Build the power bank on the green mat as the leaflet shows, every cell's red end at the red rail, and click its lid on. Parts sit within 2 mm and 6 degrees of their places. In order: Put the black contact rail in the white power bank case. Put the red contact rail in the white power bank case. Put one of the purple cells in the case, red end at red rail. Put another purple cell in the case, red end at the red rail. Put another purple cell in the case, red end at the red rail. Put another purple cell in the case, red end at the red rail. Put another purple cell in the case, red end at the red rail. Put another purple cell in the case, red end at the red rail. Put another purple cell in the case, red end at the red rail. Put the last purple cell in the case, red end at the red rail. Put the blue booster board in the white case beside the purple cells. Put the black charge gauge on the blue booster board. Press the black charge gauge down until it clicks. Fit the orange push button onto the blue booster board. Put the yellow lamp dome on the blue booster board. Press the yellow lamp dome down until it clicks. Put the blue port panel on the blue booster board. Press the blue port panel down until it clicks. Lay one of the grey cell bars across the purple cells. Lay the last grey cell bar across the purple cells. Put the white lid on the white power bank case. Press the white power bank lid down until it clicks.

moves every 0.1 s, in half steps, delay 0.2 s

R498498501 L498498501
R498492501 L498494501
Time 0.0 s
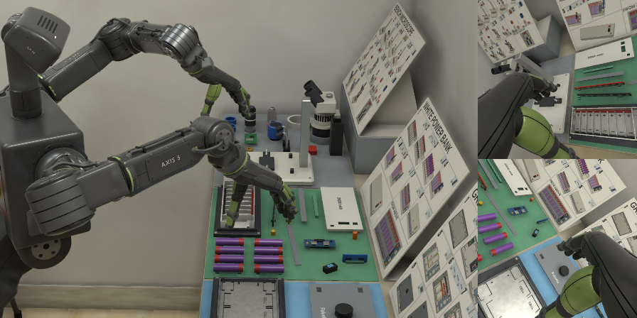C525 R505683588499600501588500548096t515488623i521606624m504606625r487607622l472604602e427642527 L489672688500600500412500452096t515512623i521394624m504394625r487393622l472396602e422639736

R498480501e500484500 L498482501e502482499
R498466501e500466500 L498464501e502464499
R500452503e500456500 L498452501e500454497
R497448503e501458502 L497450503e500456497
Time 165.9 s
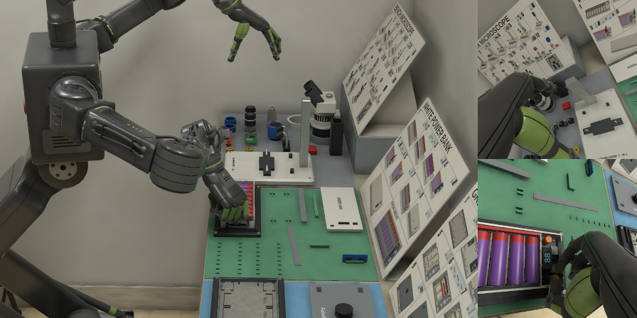C525 R489728662483598510584520450004t518532607i519558608m507544565r490542558l478541553e467660596 L507651739500600501402500482096t515512623i521394624m504394625r487393622l472396602e448623801

R498486501t500501500i499502500m500499504r500500503l500500502e502488499
R498490501t500502500m500500506r500500504l500500503
Rm500500506r500499503l501498505
Ri500501500m499500505r500500502l501498503
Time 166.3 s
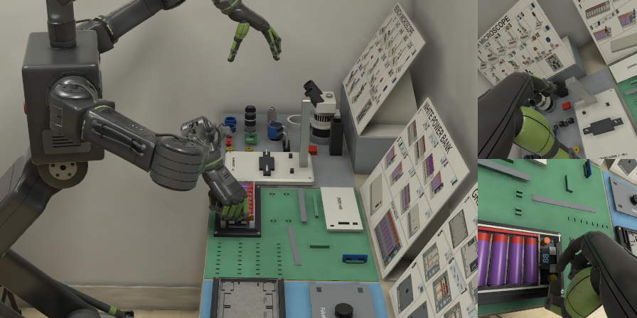C525 R489726662483598510584519450005t517531606i518560608m507544567r490541560l478541554e467658595 L507651739500600501402500482096t515512623i521394624m504394625r487393622l472396602e448623801

Rm499500502r500500502l501499503
R497498500500496500500t500505500i501495500m500500503r500499504
R498498501497472497500i500495500
R498498504498446494500i500495500
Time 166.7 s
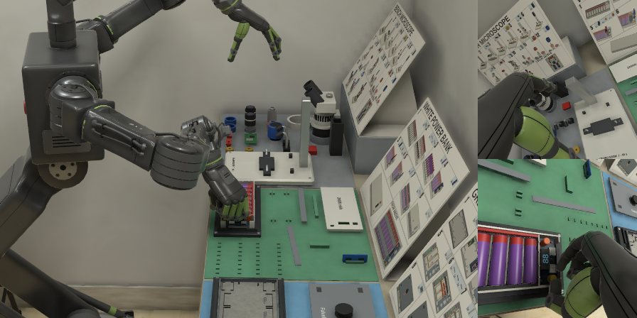C525 R489726663483598510584520450005t517533606i518561608m506544573r490541563l479539559e467658596 L507651739500600501402500482096t515512623i521394624m504394625r487393622l472396602e448623801

R498496504498436491500i500495500
R498496504498434491500t500501500i501495500
R497498503499434493500t500501500i501496500e461490465
R498498501502434493500t500503500
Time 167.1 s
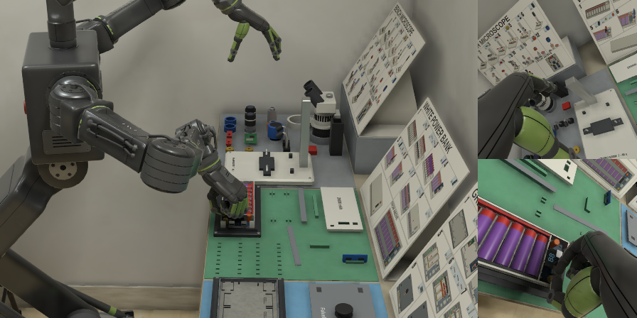C525 R489726663485599502598515486000t518538606i519554608m507544574r490540566l479539559e463657591 L507651739500600500402500482096t515512623i521394624m504394625r487393622l472396602e448623801

R498496501503434492500t500504500
R497496503503434492500t500504500
R497498503503434492500t500501499i500497498m500500499
R497498500505434493500t500502498i500496498m500500497r500501498l500500498e466486479
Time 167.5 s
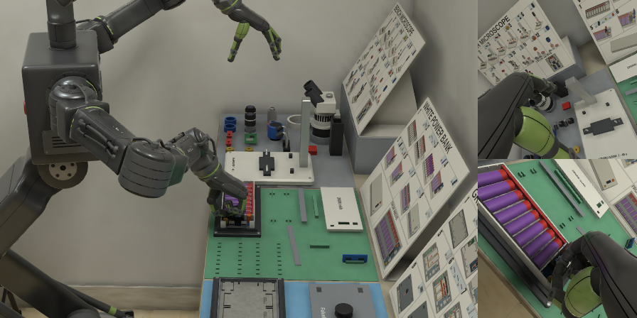C525 R489726663491600497593509535000t517540607i519552609m507544575r490540566l479539559e454656584 L507651739500600500402500482096t515512623i521394624m504394625r487393622l472396602e448623801

R497498500506432495500r500500497
R498498501506434495500m500500497r500500497l500500497
R498498501506436495500m500500497r500500497
R498496501506438495500m500500497r500501498l500501498
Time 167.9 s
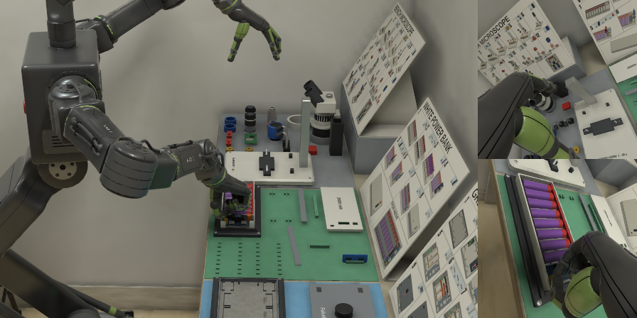C525 R489726663497600498565503576000t517540606i519551608m507544572r490540564l479539558e447653579 L507651739500600501402500482096t515512623i521394624m504394625r487393622l472396602e448623801

R498498501506438498500
R498498501506438498500r500501499
R498498501507436499500t501502499i501498499
R497498503508436501500
